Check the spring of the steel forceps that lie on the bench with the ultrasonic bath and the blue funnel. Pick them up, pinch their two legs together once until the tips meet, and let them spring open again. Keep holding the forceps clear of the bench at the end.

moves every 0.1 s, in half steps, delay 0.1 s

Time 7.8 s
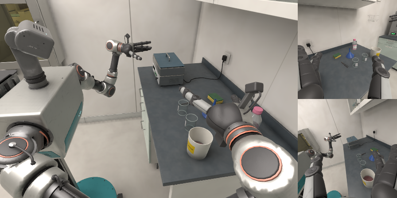C536 R537566342495507600598520503126t500425645i523602629m500574647r477602629e484624278 L488592498592508461461514409126t500575645i523398629m500426647r477398629e414667514

Rt500512500m500488500 L556512484499492522500t500488500m500512500
Rt500511500m500489500 L568522481498490527500t500489500m500511500
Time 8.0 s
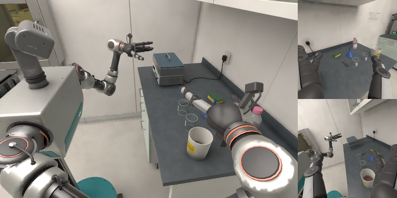C536 R537566342495507600598520503121t500429645i523602629m500569647r477602629e484624278 L494593496592514463461511408121t500571645i523398629m500432647r477398629e416662517

Rt500509499m500490499 L576534479497488530500t500491500m500511500e528460523
Rt500507499m500489499 L580544476498486532500t500493500m500511500e537460514
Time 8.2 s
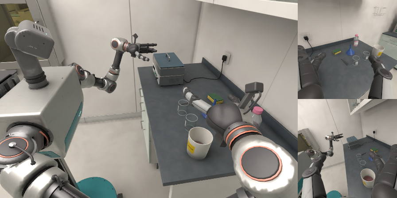C536 R537566342495507600598520503109t500435645i523602629m500562647r477602629e484624278 L500595495591521466463507407110t500565645i523398629m500438647r477398629e417660519

Rt500506500m500489500 L580550476500484533500t500494500m500511500e541458512
Rt500506500m500488500 L576554479498482532500t500494499m500511500e544464503
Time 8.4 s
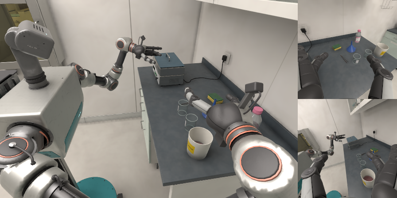C536 R537566342495507600598520503099t500439645i523602629m500556647r477602629e484624278 L508600492590532470467502405099t500561646i523398629m500444647r477398629e421656521

Rt500507500m500487500 L573556481498482532500t500493499m500511496e551472494
Rt500508500m500488500 L572560479498482532500t500493499m500511492e557476486
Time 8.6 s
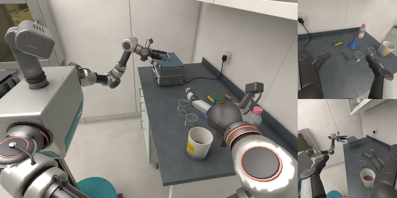C536 R537566342495507600598520503087t500443645i523602629m500548647r477602629e484624278 L519607490586545477475497403087t500557645i523398629m500452647r477398629e428650521

Rt500509500m500488500 L570562480498482532500t500492500m500512487e559482477
Rt500509500m500488500 L568564481500480531500t500491499m500512487
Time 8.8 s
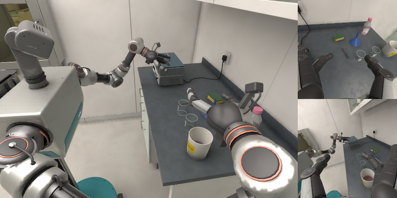C536 R537566342495507600598520503076t500447645i523602629m500541647r477602629e484624278 L526614488582555482482494402075t500553645i523398629m500460642r477398629e435648518

Rt500509500m500488500 L568566481500480531500t500491496m500511491
Rt500509500m500488500 L567568482500480531500t500490493m500511496
